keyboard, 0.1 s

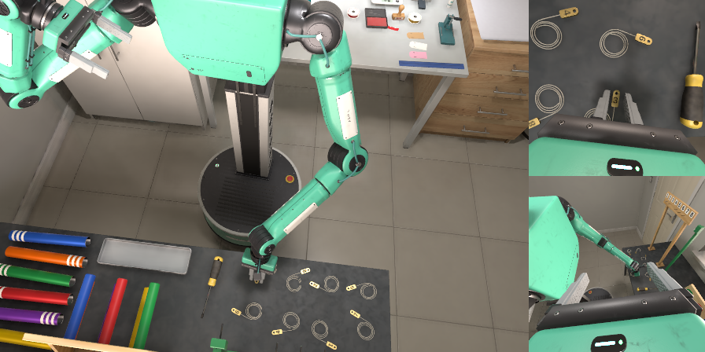R -322 581 596, 82 53 -23, -19 -13 -97, 110. L -28 1313 280, -10 93 -36, -96 1 29, 26. Camera 1343, 0 89 46, 100 0 0

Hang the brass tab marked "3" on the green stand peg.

L> a1 f3
